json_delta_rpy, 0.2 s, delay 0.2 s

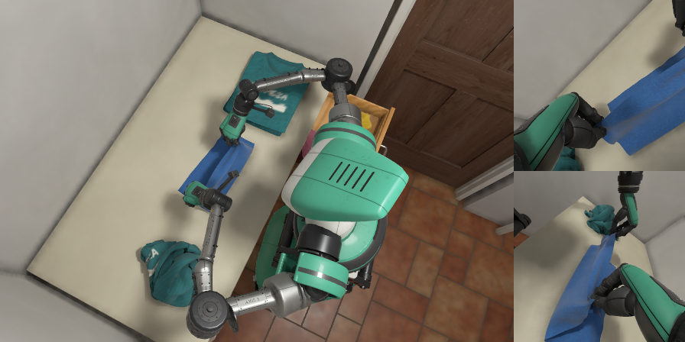R 418 -208 928, -1 1 -100, 29 96 1, 0, tips 12 45 124, 21 50 125, 6 54 128, -13 47 122, -28 49 110. L 466 35 930, 0 1 -100, -96 29 1, 0, tips 15 -43 124, 22 -51 126, 6 -48 126, -12 -47 122, -28 -49 109. Base. Camera 188 344 2187, 9 -34 -93, -95 -30 2

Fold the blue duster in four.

{"right": {"position": {"x": 13.4, "y": -5.2, "z": -13.6}, "rotation": {"roll": -0.2, "pitch": -0.2, "yaw": -0.8}}, "left": {"position": {"x": 15.5, "y": -7.3, "z": -14.1}, "rotation": {"roll": -0.1, "pitch": -0.4, "yaw": -0.8}}}
